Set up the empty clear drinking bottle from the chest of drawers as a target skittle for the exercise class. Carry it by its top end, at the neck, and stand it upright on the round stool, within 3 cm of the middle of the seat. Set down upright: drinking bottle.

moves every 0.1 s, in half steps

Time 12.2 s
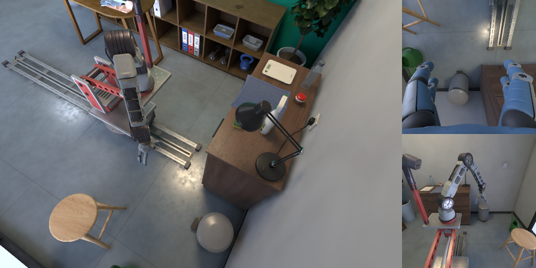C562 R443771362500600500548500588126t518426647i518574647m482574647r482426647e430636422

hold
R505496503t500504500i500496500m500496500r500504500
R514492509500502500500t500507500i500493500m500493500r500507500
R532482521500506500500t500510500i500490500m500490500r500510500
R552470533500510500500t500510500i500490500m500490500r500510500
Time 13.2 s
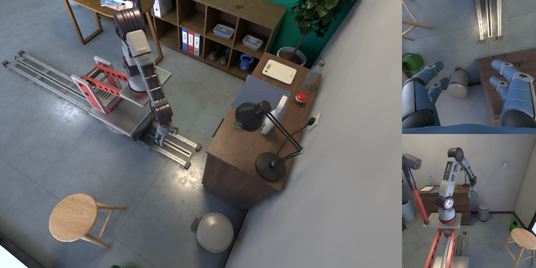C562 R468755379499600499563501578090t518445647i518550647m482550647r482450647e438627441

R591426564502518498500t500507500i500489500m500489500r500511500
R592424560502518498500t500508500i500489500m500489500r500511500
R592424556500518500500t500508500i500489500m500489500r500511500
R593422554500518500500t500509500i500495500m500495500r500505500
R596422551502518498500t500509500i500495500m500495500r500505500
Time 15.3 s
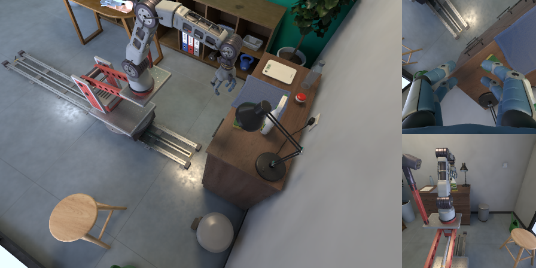C562 R541695421500600500592500538048t518468647i518532647m482532647r482468647e457625464

B508500507
B517500514
B526500521
B533499528
B541498534
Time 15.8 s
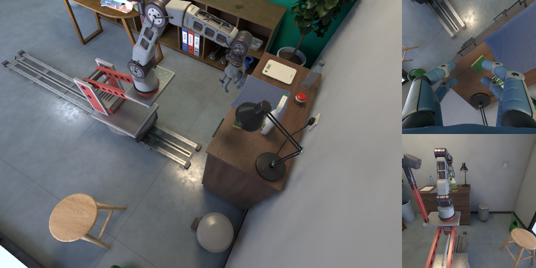C562 R553695426500600500591500542048t518468647i518532647m482532647r482468647e469625466

B548497539
B555496545
B560493549
B564490553
B567487555
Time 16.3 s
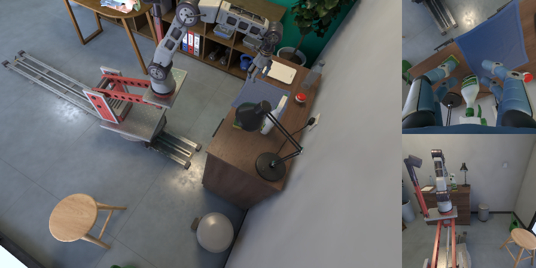C562 R593695448500600500582500558048t518468647i518532647m482532647r482468647e502625471

B569484557
R500500498 B570481558
B570478558
B567475558
B564473556
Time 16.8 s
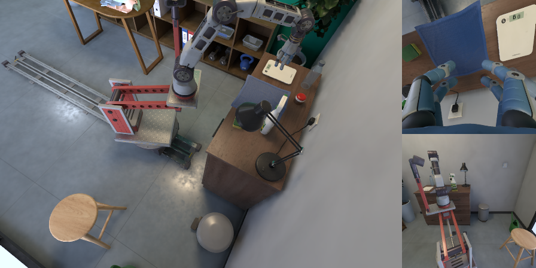C562 R634695476500600500568500574048t518468647i518532647m482532647r482468647e539625479

B559473553
B554472549
B548473545
B542474541
B535477535
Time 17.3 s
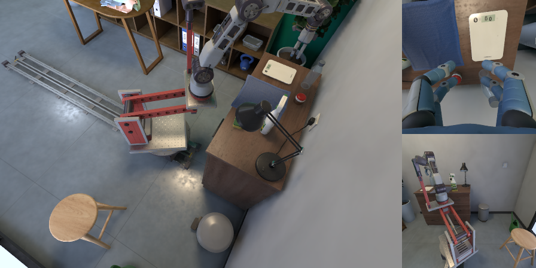C562 R658695498500600500555500584048t518468647i518532647m482532647r482468647e566626487

B528480529
B521484522
B514489515
B507495508
hold
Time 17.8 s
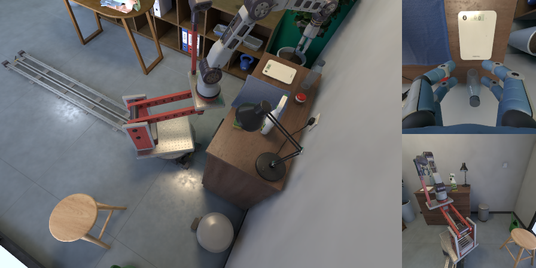C562 R668695510500600500547500588048t518468647i518532647m482532647r482468647e575625490

hold
hold
hold
R513502495
R533502487
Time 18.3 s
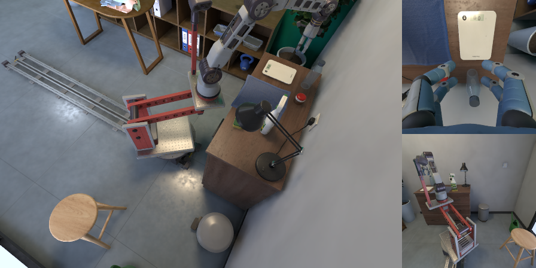C562 R668695509500600500547500588048t518468647i518532647m482532647r482468647e576626490

R565506473
R589510464
R607518457
R609520456500502500500
R596524459
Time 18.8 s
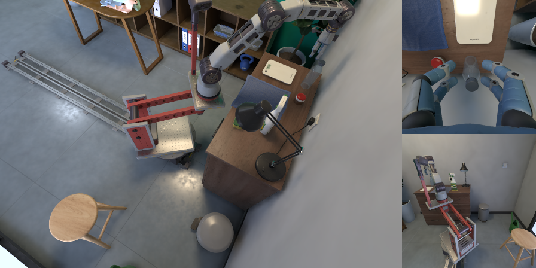C562 R691698500500600500548500588048t518468647i518532647m482532647r482468647e598640488

R576524467
R549520480
R529516488
R513506497
R504504499
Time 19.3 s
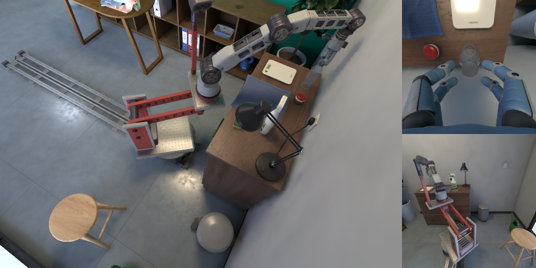C562 R704702495500600500548500588048t518468647i518532647m482532647r482468647e610652487

hold
hold
R502516502t500502500i500498500m500498500r500502500
R504534503t500505500i500494500m500494500r500505500
R504542501t500505500r500505500
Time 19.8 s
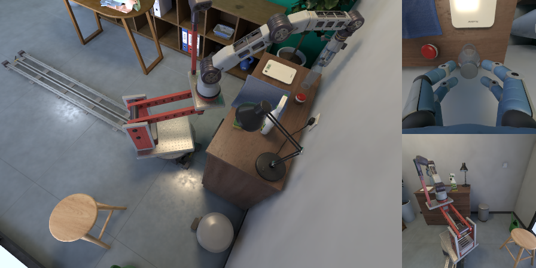C562 R704706495500600500548500588045t518470647i518530647m482530647r482470647e610652487

R500538500t500506500i500494500m500494500r500506500
R500528500t500506500i500494500m500494500r500506500
R500516500t500505500i500494500m500494500r500505500
Rt500506500i500494500m500494500r500506500
Rt500505500i500494500m500494500r500506500
